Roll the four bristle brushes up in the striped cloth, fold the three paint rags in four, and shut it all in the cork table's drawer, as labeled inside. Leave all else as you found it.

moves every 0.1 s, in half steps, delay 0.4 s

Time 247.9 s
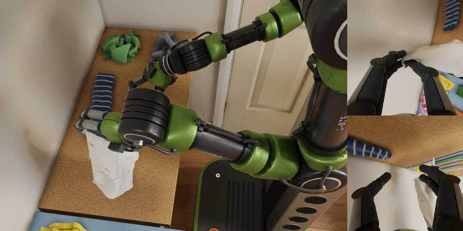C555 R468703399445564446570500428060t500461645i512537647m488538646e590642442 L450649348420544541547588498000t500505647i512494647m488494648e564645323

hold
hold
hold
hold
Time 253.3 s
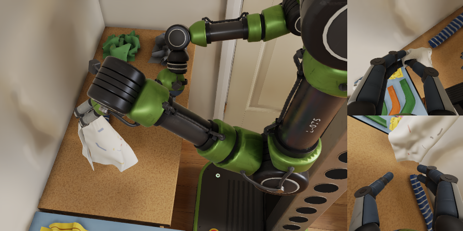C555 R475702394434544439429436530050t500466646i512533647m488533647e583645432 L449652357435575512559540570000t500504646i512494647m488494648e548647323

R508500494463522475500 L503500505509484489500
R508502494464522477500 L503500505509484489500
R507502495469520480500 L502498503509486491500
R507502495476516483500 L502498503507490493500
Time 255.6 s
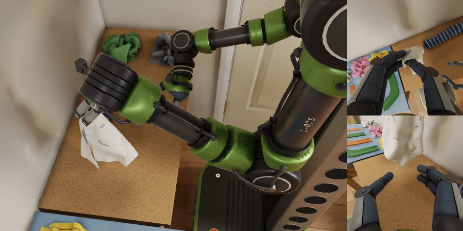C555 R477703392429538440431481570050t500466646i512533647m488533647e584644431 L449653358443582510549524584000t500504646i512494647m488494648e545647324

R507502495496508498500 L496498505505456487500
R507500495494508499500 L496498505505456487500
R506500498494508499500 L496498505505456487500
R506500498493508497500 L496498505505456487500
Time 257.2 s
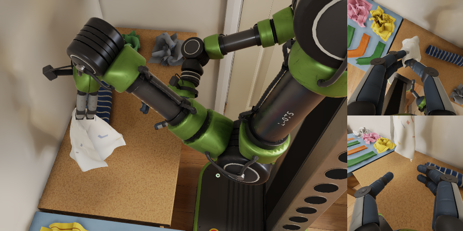C555 R479703390422536449442491581050t500466646i512533647m488533647e590643433 L445653361475595481469511594000t500504646i512494647m488494648e531645330

R507502495496506498500 L495498503505458487500
R507500495496506498500 L495498503505464489500
R503500498 L497498502504472492500
R503500498497504500500 L498498501502482496500
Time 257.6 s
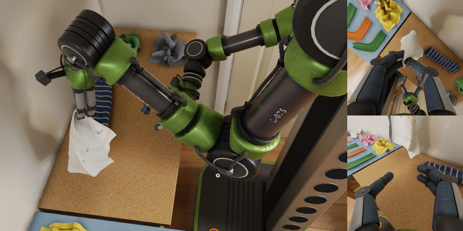C555 R480703390420535451445494584050t500466646i512533647m488533647e591642433 L445653361486597479450512586000t500504646i512494647m488494648e528645331

L500498500500490497500
hold
hold
hold
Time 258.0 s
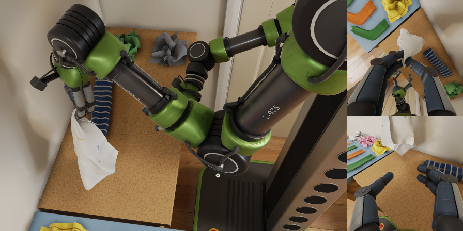C555 R481704389419535453448496586050t500466646i512533647m488533647e592642434 L444653362498598480433513573000t500504646i512494647m488495647e523643333

hold
hold
hold
hold
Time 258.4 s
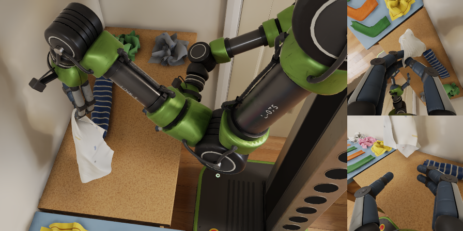C555 R481704389419534453449497586050t500466646i512533647m488533647e592642434 L444652362500598480431514571000t500504646i512494647m488495647e522643333

hold
hold
hold
hold
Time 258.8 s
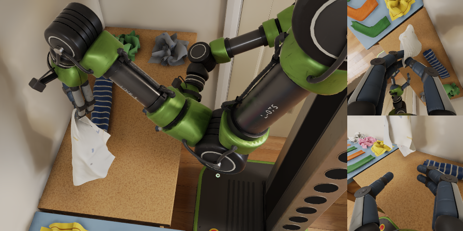C555 R481704389419534453449497586050t500466646i512533647m488533647e592642434 L444652362500598480431514571000t500504646i512494647m488495647e522643333

hold
hold
hold
hold
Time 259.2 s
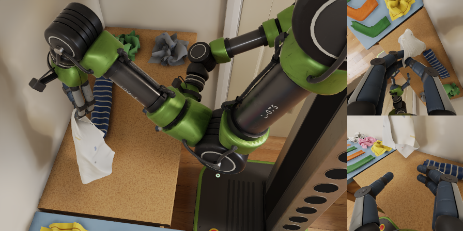C555 R481704389419534453449497586050t500466646i512533647m488533647e592642434 L444652362500598480431514571000t500504646i512494647m488495647e523643333

hold
hold
hold
hold
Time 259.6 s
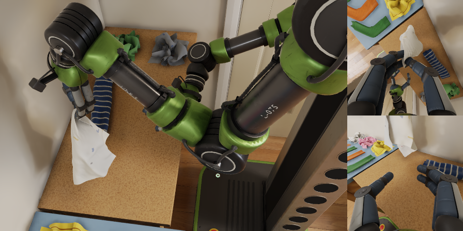C555 R481704389419534453449497586050t500466646i512533647m488533647e592642434 L444653362500598480431514571000t500504646i512494647m488495647e523643333

hold
hold
hold
hold
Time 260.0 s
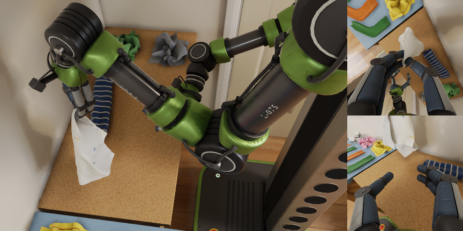C555 R481704389419534453449497586050t500466646i512533647m488533647e592642434 L444653362500598480431514571000t500504646i512494647m488495647e523643333

hold
hold
hold
hold
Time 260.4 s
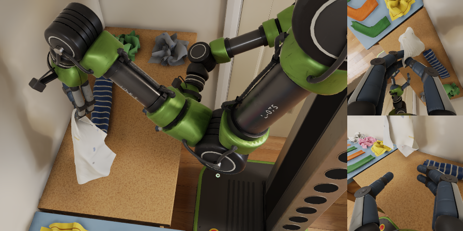C555 R481704389419534453449497586050t500466646i512533647m488533647e592642434 L444653362500598480431514571000t500504646i512494647m488495647e523643333

hold
hold
hold
hold
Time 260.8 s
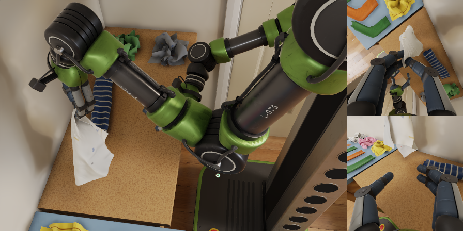C555 R481704389419534453449497586050t500466646i512533647m488533647e592642434 L444653362500598480431514571000t500504646i512494647m488495647e523643333

hold
hold
hold
hold
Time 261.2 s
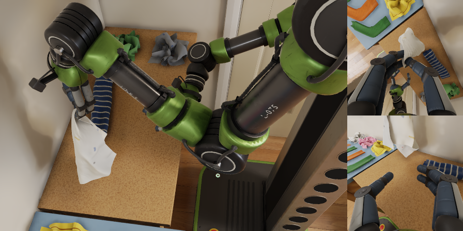C555 R481704389419534453449497586050t500466646i512533647m488533647e592642434 L444653362500598480431514571000t500504646i512494647m488495647e523643333

hold
hold
hold
hold
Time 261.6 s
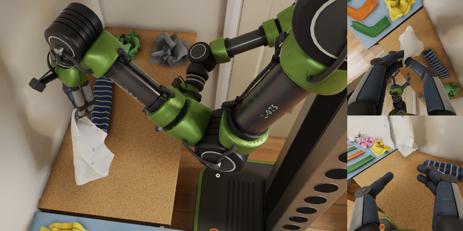C555 R481704389419534453449497586050t500466646i512533647m488533647e592642434 L444653362500598480431514571000t500504646i512494647m488495647e523643333

hold
hold
hold
R492494503500492500500t500505500i500496500m500496500
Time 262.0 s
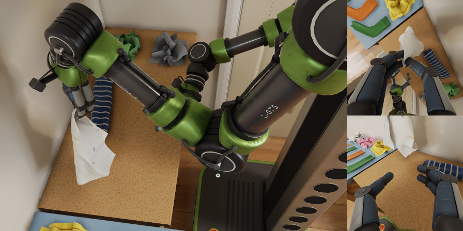C555 R481704389419534453449497586050t500466646i512533647m488533647e592642434 L444653362500598480431514571000t500504646i512494647m488495647e523643333

R480488507499486498500t500504499i500497499m500497499
R465482513499476498500t500511498i500492499m500492499
R454478518498468497500t500503500i500498500m500498500
R447476518496462498500t500509498i500493499m500493499
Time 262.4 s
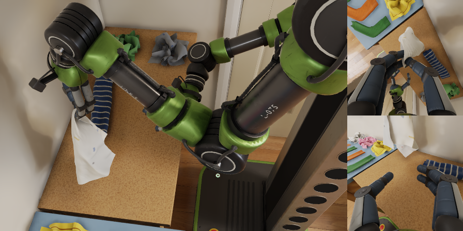C555 R481704389419534453449497586050t500466646i512533647m488533647e592642434 L444653362500598480431514571000t500504646i512494647m488495647e523643333

R443474516496460498500t500497501i500501501m500501501
R441474510499458498500
R436474503499458498500
R431472492499458498500i500501500m500501500
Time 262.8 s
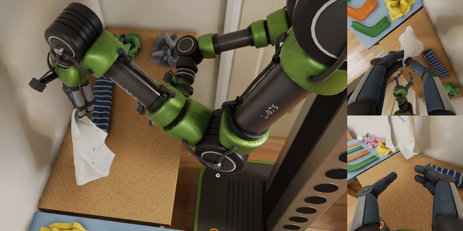C555 R475701391426534442438498578037t500474645i512528646m488527646e585644432 L444653362500598480431514571000t500504646i512494647m488495647e522643333

R428474482500460500500
R436476479500464500500
R450482481502472499500
R469488488502482499500
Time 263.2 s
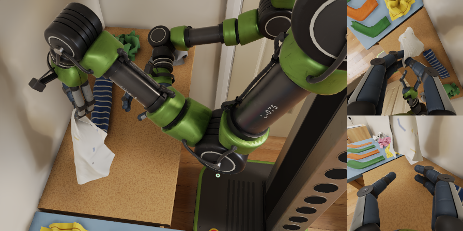C555 R465697392442534426421500562039t500472645i512528647m488528647e567647432 L444652362500598480431514571000t500504646i512494647m488495647e523643333

hold
hold
hold
hold
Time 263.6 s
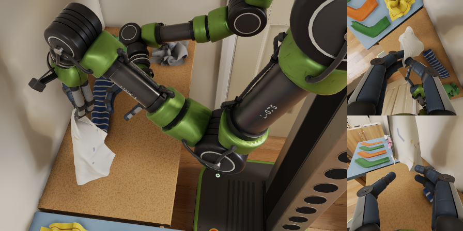C555 R455694389458534416411500545040t500471646i512528647m488528647e544645435 L443653362500598480431514571000t500504646i512494647m488495647e523643333

hold
hold
hold
hold
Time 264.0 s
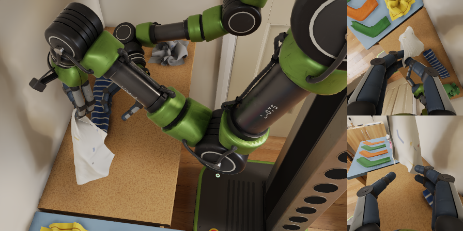C555 R455694388459535416410500544040t500471646i512528647m488528647e542645435 L444652362500598480431514571000t500504646i512494647m488495647e523643333

hold
hold
hold
hold
hold
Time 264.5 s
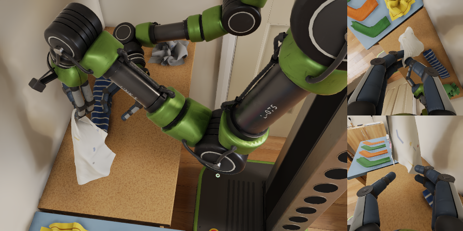C555 R454694388459535416410500544040t500471646i512528647m488528647e542645435 L444653362500598480431514571000t500504646i512494647m488495647e523643333

hold
hold
R503500493500502500500t500502500i500498500m500498500
R505502487498504501500t500503500
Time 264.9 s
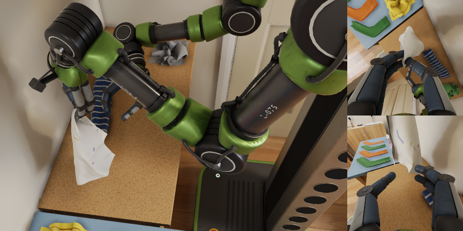C555 R454694388459535416410500544040t500471646i512528647m488528647e542645435 L444653362500598480431514571000t500504646i512494647m488495647e523643333

R507506475498508501500t500508498i500494499m500494499
R510510469498510501500t500501500i500499500m500499500
R511510463498512501500t500498500
R511512460498512501500
R511512460498512501500
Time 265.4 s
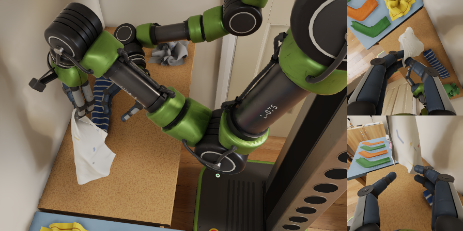C555 R455694387458534416411500545036t500473645i512526647m488526646e543645435 L444653362500598480431514571000t500504646i512494647m488495647e523643333

R511512460498512501500
R511510460498512501500
R511512460498512501500
R511512460498512501500
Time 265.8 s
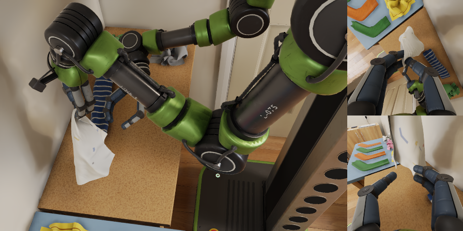C555 R456696381453533419414500550035t500473645i512525646m488525646e547646433 L444652362500598480431514571000t500504646i512494647m488495647e523643333

R511512460498512501500
R509510461498510501500
R508508460498508501500
R504506460498506501500
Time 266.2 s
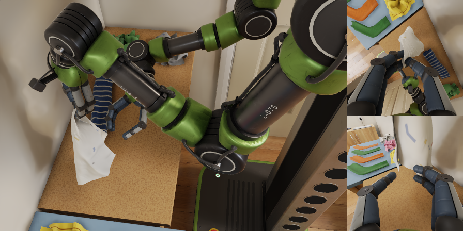C555 R457698374446532422418500557036t500473645i512525646m488525646e552646432 L444653362500598480431514571000t500504646i512494647m488495647e523643333

R500504458
R497502458
R496502459
R496502459
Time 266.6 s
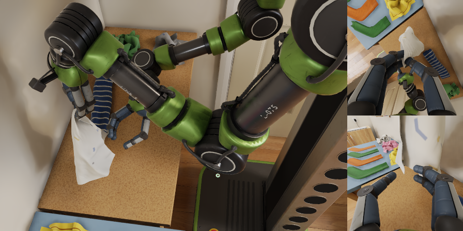C555 R458700369443532424420500561036t500473645i512525646m488525646e554647432 L444652362500598480431514571000t500504646i512494647m488495647e523643333

R497502461
R497500465
R498498472
hold
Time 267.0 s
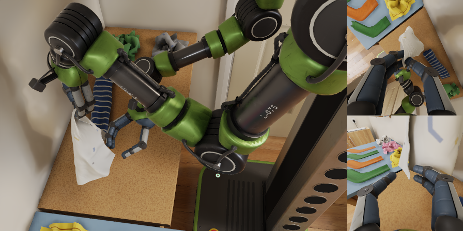C555 R457700362442531425421500562036t500473645i512525646m488525646e553647431 L444653362500598480431514571000t500504646i512494647m488495647e523643333

R501500492
hold
R502500499
hold
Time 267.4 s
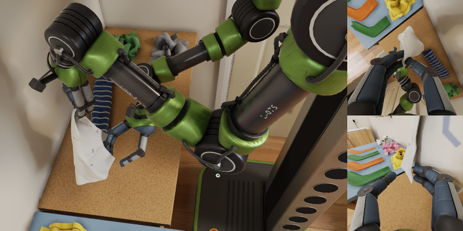C555 R456701357442531425421500562036t500473645i512525646m488525646e551646430 L444653362500598480431514571000t500504646i512494647m488495647e523643333

hold
hold
hold
hold
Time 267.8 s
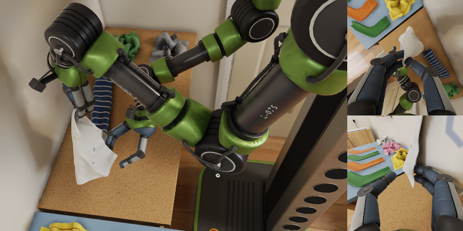C555 R456701356442531425421500561036t500473645i512525646m488525646e550646430 L444653362500598480431514571000t500504646i512494647m488495647e523643333

R501498502500498500500t500502500i500498500m500498500
R500498503500496500500t500504500i500495500m500495500
R497498502500494500500t500504500
R497498502500492500500t500504500i500495500m500495500
R495498503501490502500t500504500i500495500m500495500
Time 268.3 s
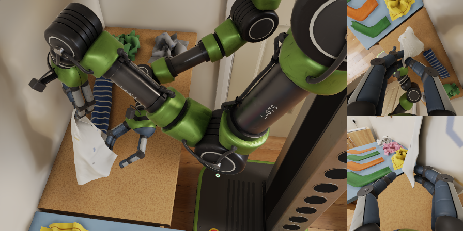C555 R456701356442531425421500561036t500473645i512525646m488525646e550646430 L444653362500598480431514571000t500504646i512494647m488495647e523643333

R493498505501490502500t500504500i500495500m500495500
R493500505500490500500t500504500i500495500m500495500
R493498505500490500500t500504500i500495500m500495500
R493498505500490500500t500504500i500495500m500495500
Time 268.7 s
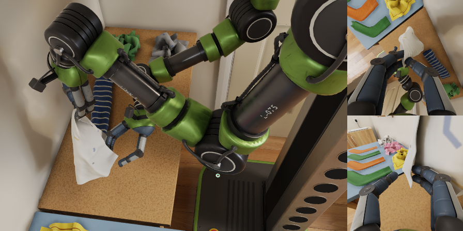C555 R456701356444531423419501559027t500477645i512521646m488521646e548646429 L444653362500598480431514571000t500504646i512494647m488495647e523643333

R495498503500490500500t500504500i500495500m500495500
R495500503500490500500t500504500i500495500m500495500
R493498505500490500500t500504500i500495500m500495500
R495498503500490500500t500504500i500495500m500495500
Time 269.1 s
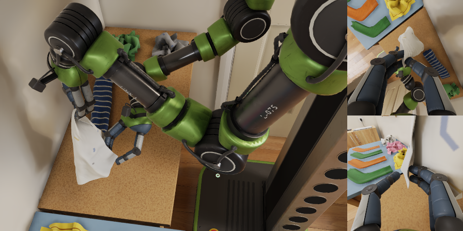C555 R455701357449531420416500554015t500482645i512515647m488514647e544645429 L444653362500598480431514571000t500504646i512494647m488495647e523643333

R497498502t500504500i500495500m500495500
Rt500504500i500495500m500495500
R501500502t500504500i500495500m500495500
Rt500504500i500495500m500495500
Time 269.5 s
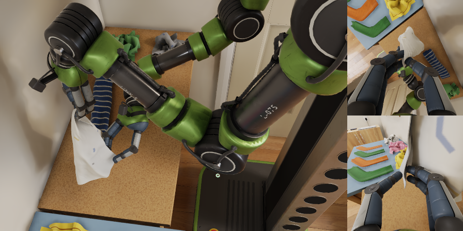C555 R454701358453531417413500549005t500487645i512509647m488509647e539644428 L444653362500598480431514571000t500504646i512494647m488495647e523643333

Rt500505500
Rt500506500m500496499
Rt500509496i500491496m500492496
Rt500517491i500484492m500485493
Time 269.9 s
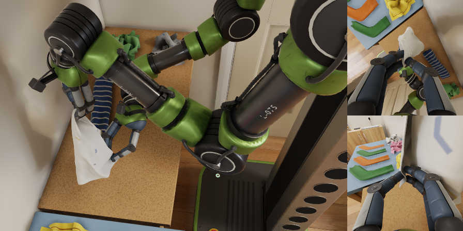C555 R453701358455531416412500547000t500490645i512505647m488505647e538644428 L444653362500598480431514571000t500504646i512494647m488495647e523643333

Rt500523486i500478488m500480489
Ri500479489
hold
Rt500522488
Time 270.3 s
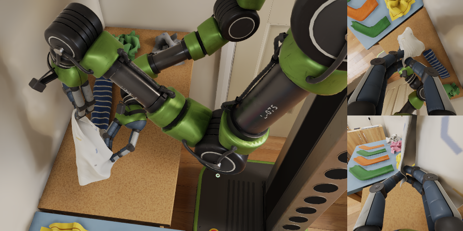C555 R453701358455531416412500547000t500491647i512505648m488504648e538644428 L444653362500598480431514571000t500504646i512494647m488495647e523643333

hold
hold
hold
hold
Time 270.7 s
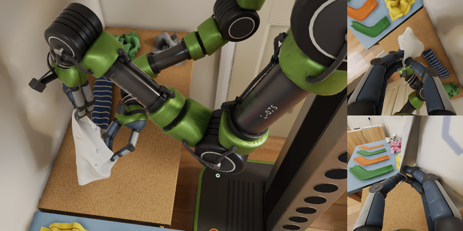C555 R453701358455531416412500547000t500492646i512504648m488502647e538644428 L444653362500598480431514571000t500504646i512494647m488495647e523643333

hold
hold
hold
hold
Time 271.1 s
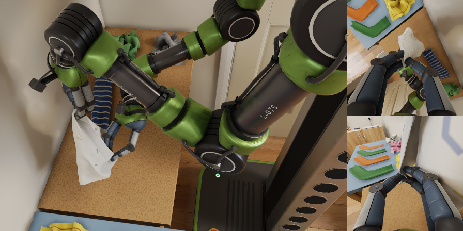C555 R453701358455531416412500547000t500492646i512504648m488502647e538644428 L444653362500598480431514571000t500504646i512494647m488495647e523643333

R501492509505498504500 L502498496
R501482519511498509500 L503500490503498500500
R500468534520498515500 L504500485
R500458544529498521500 L503500480504496499500
R498450553532496524500 L504500478504496499500
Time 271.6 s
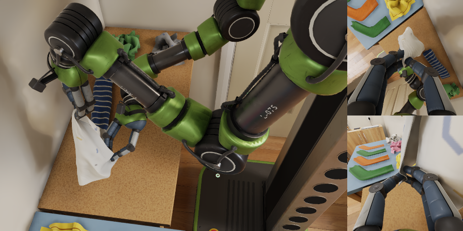C555 R453701358455531416412500547000t500492646i512504648m488502647e538644428 L444653362500598480431514571000t500504646i512494647m488495647e523643333

R499448557535496525500 L503500476504494499500
R499448557536498526500 L503500476504494502500
R499448557536498526500 L503500476504494502500
R499448554536498526500 L503500476506494501500
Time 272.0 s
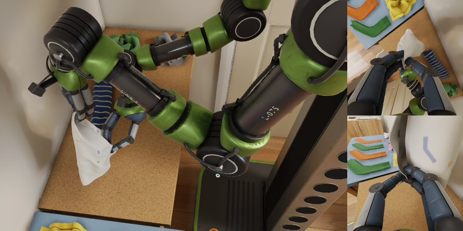C555 R453696363454537420412487545000t500493646i512504648m488502647e543645429 L444653360500598482430513570000t500504646i512494647m488495647e523643332

R497448551536496526500 L503500476
R496450547535496525500 L503502476504494499500
R496450540535494525500 L504502475504494499500
R497452534536492523500m500482491 L504502475506494501500
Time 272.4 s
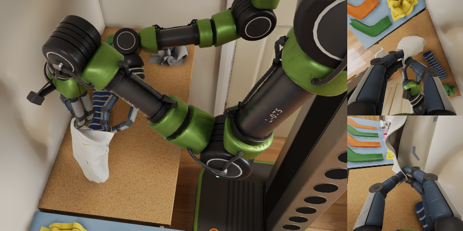C555 R452688373449545427414466539000t500493645i512504648m488502647e550646431 L444653356500599484428511568000t500504646i512494647m488495647e525644331

R495452528536490523500 L505502477506494501500
R495452523535490522500 L507504475506494501500
R495450521535490522500 L508506477506494501500
R495452521537490521500 L509508479507494500500
